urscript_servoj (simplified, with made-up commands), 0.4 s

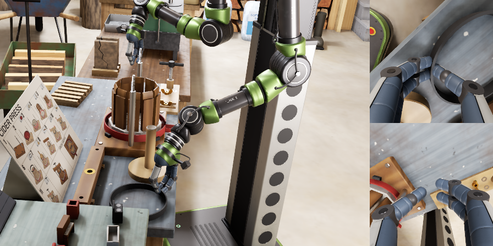R joints 54 -13 116 41 -107 89, 301 -408 203, 0 0 -100, -68 -74 0, 14, tips 0 -16 145, 12 15 147, -12 15 147. L joints -6 -20 87 -55 -30 -110, 388 249 21, 19 10 -98, 89 40 21, 0, tips 0 7 144, 12 -6 146, -12 -6 146. Torso joints 738. Base. Camera 838 1478 905, -35 -83 -44, -93 35 8
right: servoj([0.9470, -0.2274, 2.0235, 0.7214, -1.8722, 1.5610])
right: rq_move(227)
right: set_thumb([0.000, -0.016, 0.145])
right: set_index([0.012, 0.015, 0.147])
right: set_middle([-0.012, 0.015, 0.147])
left: servoj([-0.1112, -0.3545, 1.5152, -0.9543, -0.5303, -1.9203])
left: rq_move(255)
left: set_thumb([0.000, 0.007, 0.144])
left: set_index([0.012, -0.006, 0.146])
left: set_middle([-0.012, -0.006, 0.146])
set_torso([0.738])
set_base([0.000, 0.000, 0.0000])

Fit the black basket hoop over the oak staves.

right: servoj([0.9475, -0.2275, 2.0231, 0.7215, -1.8721, 1.5602])
right: rq_move(228)
left: servoj([-0.2872, -0.4151, 1.4368, -1.6931, -0.6588, -1.1312])
left: rq_move(254)
left: set_thumb([0.000, -0.015, 0.132])
left: set_index([0.012, 0.011, 0.137])
left: set_middle([-0.012, 0.011, 0.137])
set_base([0.000, 0.000, 0.0001])
